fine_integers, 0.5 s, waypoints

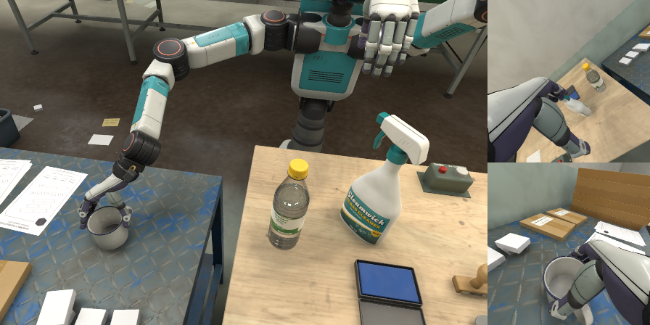R 691 -551 784, 49 11 -87, 22 -98 0, 89, tips 16 -6 122, 22 99 120, 4 97 123, -12 98 120, -28 96 101. L 520 -3 1216, 0 0 -100, -100 0 0, 93, tips 15 10 122, 21 -103 119, 4 -105 123, -13 -106 119, -28 -102 98. Camera 1096 -153 1467, -71 -8 -70, -15 99 3
69107,-55130,78372,-29652,-3240,-7974,8933,1550,-604,12202,2161,9915,12010,390,9742,12323,-1245,9763,11960,-2790,9617,10129,51999,-256,121556,22213,-22209,-3,9310,1501,970,12203,2124,-10339,11906,399,-10492,12290,-1253,-10560,11937,-2836,-10151,9842

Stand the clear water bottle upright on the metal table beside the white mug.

69368,-54957,78340,-29644,-3266,-7973,9310,1545,-742,12199,2162,10268,11897,390,10248,12322,-1246,10273,11960,-2791,10021,9927,52146,-125,121515,22229,-22188,-8,9310,1501,970,12203,2124,-10339,11906,399,-10492,12290,-1253,-10560,11937,-2835,-10151,9842
